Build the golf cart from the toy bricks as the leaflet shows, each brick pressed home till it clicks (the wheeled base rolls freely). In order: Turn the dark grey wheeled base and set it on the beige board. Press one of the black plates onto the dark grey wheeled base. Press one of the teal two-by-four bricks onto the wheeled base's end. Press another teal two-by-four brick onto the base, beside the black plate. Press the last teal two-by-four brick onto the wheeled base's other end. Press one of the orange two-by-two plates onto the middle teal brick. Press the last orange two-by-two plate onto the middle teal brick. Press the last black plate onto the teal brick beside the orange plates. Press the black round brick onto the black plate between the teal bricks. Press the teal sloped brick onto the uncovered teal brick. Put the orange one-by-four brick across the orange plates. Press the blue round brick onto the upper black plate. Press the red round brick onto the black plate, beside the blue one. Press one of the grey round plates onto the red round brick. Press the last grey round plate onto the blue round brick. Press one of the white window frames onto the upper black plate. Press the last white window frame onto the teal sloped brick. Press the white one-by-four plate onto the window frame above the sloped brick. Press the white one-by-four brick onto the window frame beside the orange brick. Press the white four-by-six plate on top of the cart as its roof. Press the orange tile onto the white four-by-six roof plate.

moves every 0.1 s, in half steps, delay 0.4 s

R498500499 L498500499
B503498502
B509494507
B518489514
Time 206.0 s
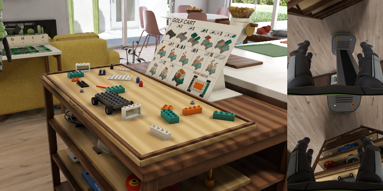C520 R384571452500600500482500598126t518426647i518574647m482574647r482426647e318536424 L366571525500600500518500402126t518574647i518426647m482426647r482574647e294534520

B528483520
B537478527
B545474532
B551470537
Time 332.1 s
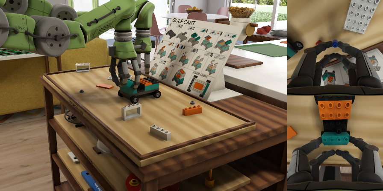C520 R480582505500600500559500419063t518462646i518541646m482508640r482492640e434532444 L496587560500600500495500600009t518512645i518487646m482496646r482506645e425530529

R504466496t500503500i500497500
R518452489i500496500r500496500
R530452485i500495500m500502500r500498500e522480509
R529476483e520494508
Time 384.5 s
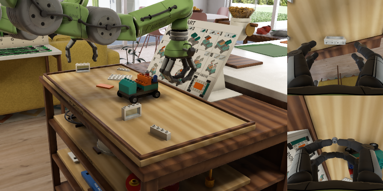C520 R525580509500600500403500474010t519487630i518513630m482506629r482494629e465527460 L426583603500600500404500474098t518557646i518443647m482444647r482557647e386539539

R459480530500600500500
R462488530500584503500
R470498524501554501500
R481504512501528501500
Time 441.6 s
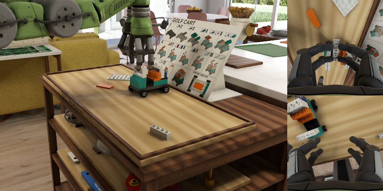C520 R496564495500600501517501401075t518454646i518546647m482545646r482456647e441522443 L490566536500600500581500558010t518514631i518489630m482489631r482514631e416516517

R520522399499558501500 L500520492499502499500
R520524399499556501500
R520522399497554500500
R521522400497550500500
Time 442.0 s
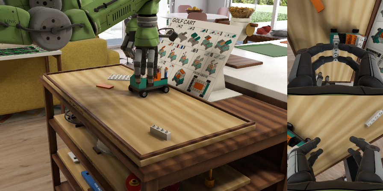C520 R500568477500600501480501402075t518454646i518546647m482545646r482456647e439526436 L493566524500600501584500554010t518514631i518489630m482489631r482514631e417516512

R520524401497542500500
R517528410499534499500
R513532436499522499500
R506532464497512500500
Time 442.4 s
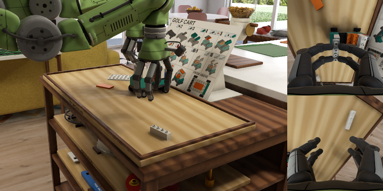C520 R506573453500600501439501420075t518454646i518546647m482545646r482456647e436532427 L493568523500600500585500553010t518514631i518489630m482489631r482514631e417518512

R499520486
R498506496
hold
hold
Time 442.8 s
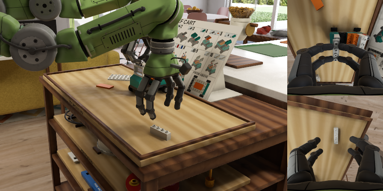C520 R509579439500600501427500432075t518454646i518546647m482545646r482456647e435535424 L493568523500600500585500553010t518514631i518489630m482489631r482514631e417518512

hold
hold
R497498503 L497500503
R496498504
L497500503
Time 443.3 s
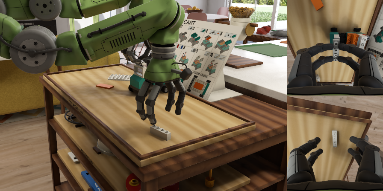C520 R509581438500600500426500433075t518454646i518546647m482545646r482456647e435536424 L493568523500600500585500553010t518514631i518489630m482489631r482514631e417518512

hold
hold
hold
hold
Li500514492
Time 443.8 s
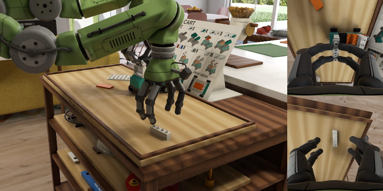C520 R509581438500600500426500433075t518454646i518546647m482545646r482456647e435536424 L493568524500600500585500553010t518514631i518489630m482489631r482514631e417518512

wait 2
R497512500t500501500i500499500m500499500r500501500 L499500501500498500500
R497528500t500507500i500493500m500493500r500507500 L499502501500496500500
R497532500t500512500i500488500m500488500r500512500 L500504500
R497528500t500512500i500488500m500488500r500512500 L499506499
R497518500t500512500i500488500m500488500r500512500 L496504502
R497506500t500503499i500495499m500495499r500505499 L493502505
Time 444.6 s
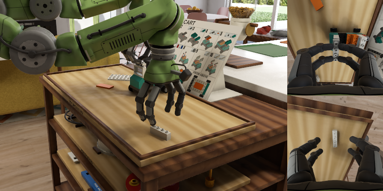C520 R509583438500600500426500433074t518455646i518545647m482544646r482456647e435537424 L493568524500600500584500554010t518514631i518489630m482489631r482514631e418518512

Rt500513497i500480495m500480495r500520495 L494502503
Rt500503500i500497500m500497500r500503500 L497504500
Rt500508499i500489498m500489498r500511498 L497512500
Rt500497502i500505502m500506502r500494502 L494518500
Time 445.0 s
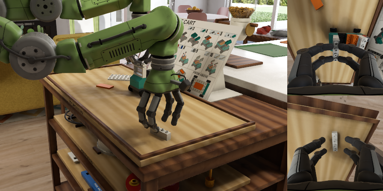C520 R509588438500600500426500433047t518469646i518532647m482531647r482469647e434540424 L493569524500600500584500554010t518514631i518489630m482488631r482514631e418518512

L492524500
L492526500
Ri500503501m500503501
R500500503 L493524502
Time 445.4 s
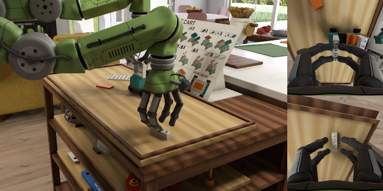C520 R509588438500600500426500433030t518476645i518522645m482521645r482479645e434540423 L493570524501600500584499554010t518514631i518488630m482488631r482514631e418519512

L496514502
L497504503
L497502503
hold
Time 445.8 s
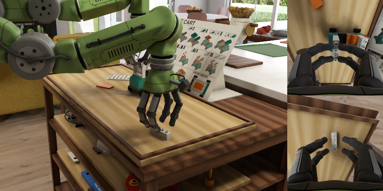C520 R508588438500600500426500433037t518473647i518526646m482526646r482474646e435540424 L493571523502600500584498554010t518514630i518488630m482488630r482514630e417520512

L494502500
hold
hold
hold
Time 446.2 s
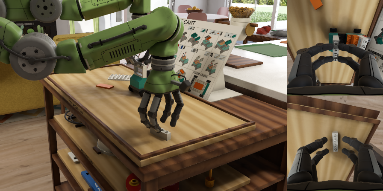C520 R509588438500600500426500433038t518473647i518527647m482527646r482474646e435540424 L494570524500600500584500554010t518514630i518488630m482488631r482514630e418519512

hold
hold
hold
R497498500
